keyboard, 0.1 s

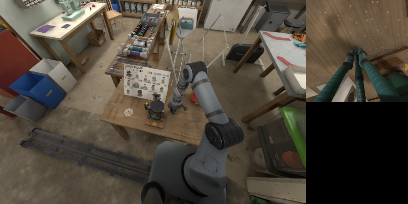R 180 893 465, 1 100 -2, 5 -2 -100, 15. Base. Head 15 57. Camera 915, 0 84 54, 100 0 0

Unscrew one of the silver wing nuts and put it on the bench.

> f2 s1 x14
